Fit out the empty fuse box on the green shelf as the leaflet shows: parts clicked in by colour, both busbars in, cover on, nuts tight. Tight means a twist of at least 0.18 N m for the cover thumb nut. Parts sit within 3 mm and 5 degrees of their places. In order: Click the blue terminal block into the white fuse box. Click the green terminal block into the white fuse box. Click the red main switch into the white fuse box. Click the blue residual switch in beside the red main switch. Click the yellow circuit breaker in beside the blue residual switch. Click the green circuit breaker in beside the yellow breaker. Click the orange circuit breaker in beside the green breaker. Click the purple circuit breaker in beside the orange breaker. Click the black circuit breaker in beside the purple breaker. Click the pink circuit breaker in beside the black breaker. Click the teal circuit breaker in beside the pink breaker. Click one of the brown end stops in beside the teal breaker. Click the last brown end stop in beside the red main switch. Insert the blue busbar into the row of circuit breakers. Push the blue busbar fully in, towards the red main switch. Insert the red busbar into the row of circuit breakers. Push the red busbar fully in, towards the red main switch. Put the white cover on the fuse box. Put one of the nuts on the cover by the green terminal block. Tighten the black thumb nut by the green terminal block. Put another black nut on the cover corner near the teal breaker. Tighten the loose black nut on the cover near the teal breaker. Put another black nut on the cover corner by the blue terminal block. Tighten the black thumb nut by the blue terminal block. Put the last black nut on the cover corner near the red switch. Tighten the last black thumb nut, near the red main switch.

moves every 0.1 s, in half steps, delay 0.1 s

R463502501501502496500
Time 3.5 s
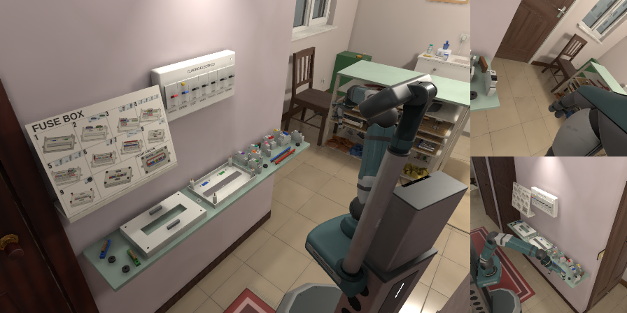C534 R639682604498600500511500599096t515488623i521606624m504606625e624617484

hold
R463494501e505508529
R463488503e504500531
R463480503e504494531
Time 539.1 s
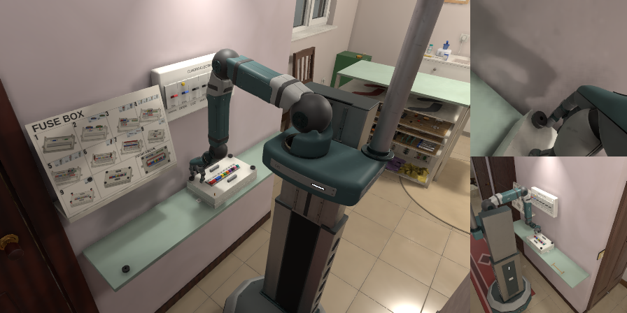C534 R462717522497600503427495568023t516521624i515575625m506544574e491579494

R487502461500500498500
R482502458i501494500
R475502459502498498500i501496500
R473502460502496498500
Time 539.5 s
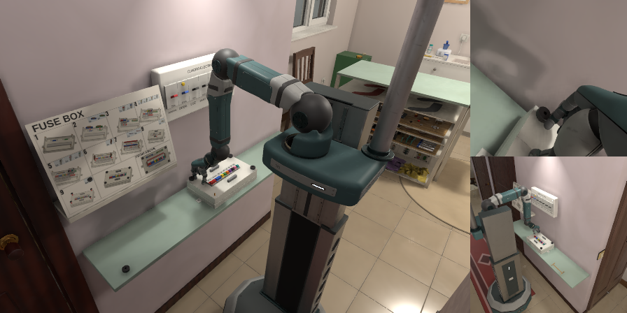C534 R464717519497600503426496567020t516521624i515570625m506544574e490578494

R474504466i501501501
R477504473i500503501
Ri499504501
Ri499505500
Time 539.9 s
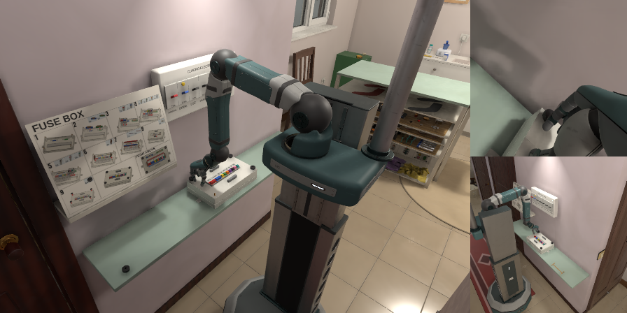C534 R463717517497600503425496566019t516522624i516567625m506544574e489578493

R478502477i499506500
R472502474i499506500
R467502471502498498500i499507501
R463502472502498498500i499508501
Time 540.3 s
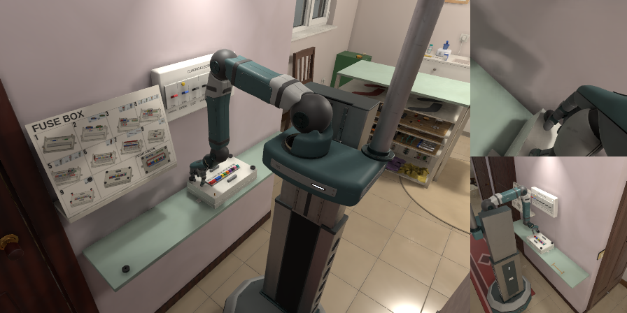C534 R462717516497600503424496565019t516522624i515568625m506544574e489578492

R460502476502498498500
R459502480i499509501
R460502486i499510501
R463502493i499511501
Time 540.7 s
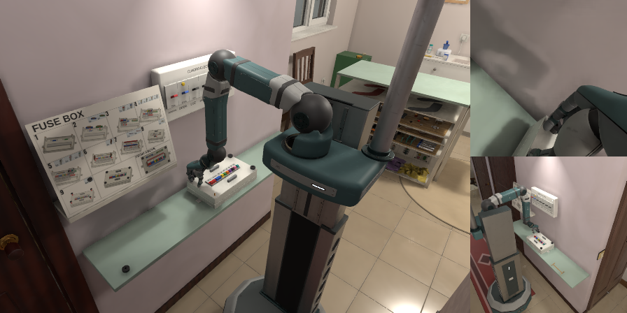C534 R459717515497600503423496563019t516522624i516568625m506544574e488579491

R468502496i499512501
R476502499502504498500i498510500
R482502501
R486502499500506498500i498502500
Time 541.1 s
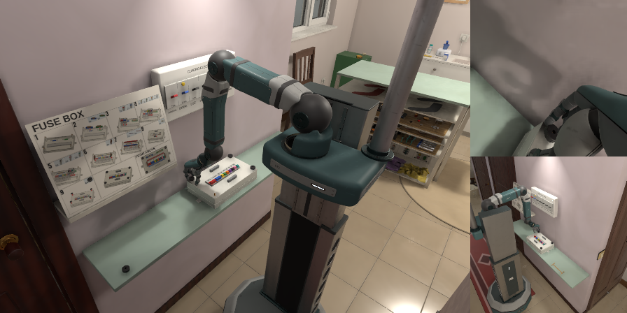C534 R456717518497600503423496564025t516522624i515579626m506544574e488579491

R489502496500506498500i499499500
R493502495502506498500i500495500
R496502491502506498500i501493500
R499502485502506498500i501492500
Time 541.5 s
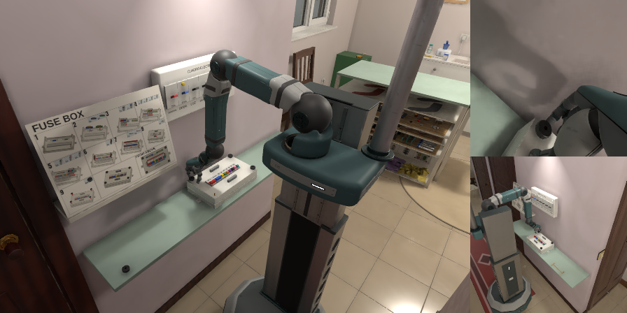C534 R458717522497600503425496566025t516522624i514579626m506544574e489579493

R499502482i501492500
R498502477502504498500i501493499
R497502473i501492499
R494504466
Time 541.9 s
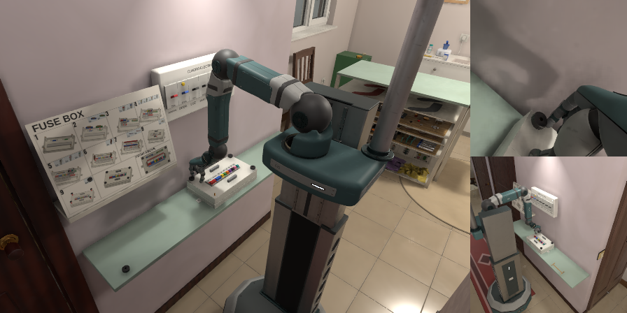C534 R462717522497600503427495568023t516521624i515575626m506544574e491579494

R491504464i501494499
R487502461500500498500i501494499
R482502458500498498500
R475502459i501497500
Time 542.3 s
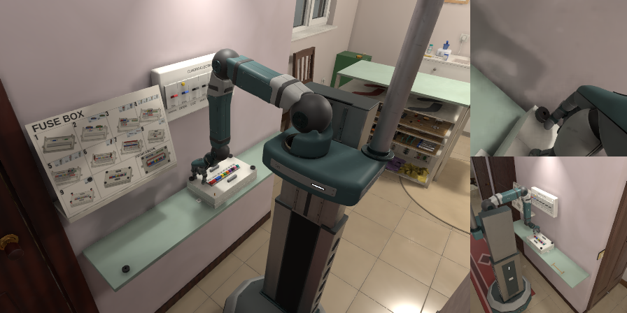C534 R464717520497600503426496568020t516522624i515569625m506544574e491578494

R471502460502496498500i501500500
R468504463502496498500i500503500
R466504467i499505501
R463502470500498498500i499506501
